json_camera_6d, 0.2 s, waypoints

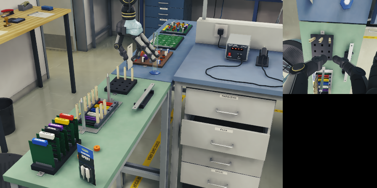R -54 -173 1571, 0 89 45, 94 15 -30, 13, tips 0 -19 175, 30 123 159, 0 17 178, -30 124 157. Camera 1470, 0 -89 -46
{"arm": {"position": [-0.054, -0.173, 1.571], "rotation": [0.338, -0.427, 0.839, 0.941, 0.149, -0.304], "gripper": 0.013, "thumb": [0.000, -0.019, 0.175], "index": [0.030, 0.123, 0.159], "middle": [0.000, 0.017, 0.178], "ring": [-0.030, 0.124, 0.157]}}

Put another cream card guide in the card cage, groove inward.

{"arm": {"position": [-0.046, -0.163, 1.609], "rotation": [0.340, -0.431, 0.836, 0.941, 0.156, -0.301], "gripper": 0.013, "thumb": [0.000, -0.020, 0.176], "index": [0.030, 0.126, 0.156], "middle": [0.000, 0.017, 0.178], "ring": [-0.030, 0.124, 0.157]}}
